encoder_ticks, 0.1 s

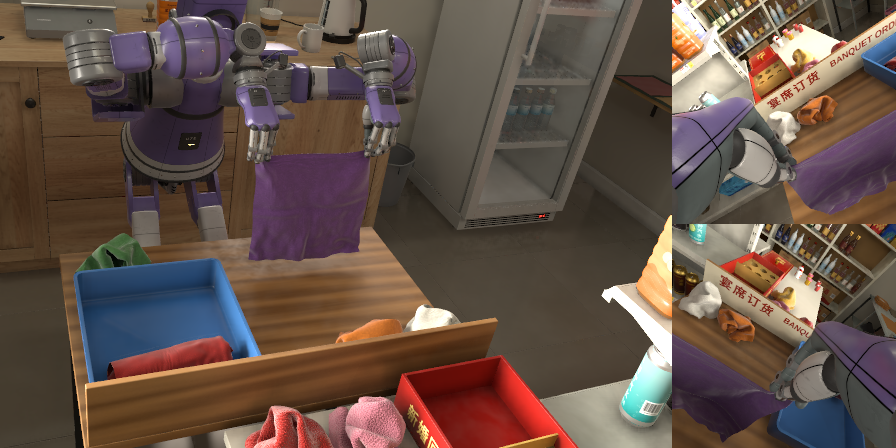R joints 152 18 -84 112 84 -94 95, 446 49 293, 0 5 -100, 100 -1 0, 0, tips 13 46 125, 23 49 125, 2 50 128, -13 47 122. L joints 133 77 -63 122 88 -92 45, 448 289 293, 0 -6 -100, -100 1 0, 0, tips 15 -40 125, 21 -51 126, 4 -47 125, -13 -47 122. Torso joints 340. Base. Camera 1634 -404 927, -75 41 -52, 39 91 16
3775,2257,1094,3323,3007,978,3131,0,13,46,125,23,49,125,2,50,128,-13,47,122,3566,2928,1329,3436,3049,1002,2558,0,15,-40,125,21,-51,126,4,-47,125,-13,-47,122,340,0,0,2048

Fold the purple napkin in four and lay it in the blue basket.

3773,2259,1093,3324,3005,979,3128,0,17,65,117,20,37,120,4,41,123,-13,48,122,3562,2929,1327,3435,3048,1006,2556,0,17,-61,117,20,-39,121,5,-43,123,-13,-48,122,340,0,0,2048
